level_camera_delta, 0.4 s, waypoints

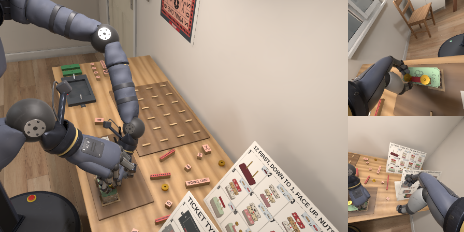R -102 504 403, 0 97 23, 100 0 -3, 67, tips 15 6 124, 24 87 126, 6 88 125, -10 40 66, -21 39 60. L -140 810 586, 0 100 1, 53 -1 85, 26, tips 15 -26 124, 24 -67 125, 7 -68 125, -10 -43 56, -22 -42 51. Base. Camera 882, 6 64 77, 100 -10 0

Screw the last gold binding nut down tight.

R492590541529483501497t500501500i500499500m500498500r500500500l500500500 L500499500499417500505t500503500i500498500m500498500r500503507l500502506 B500500500
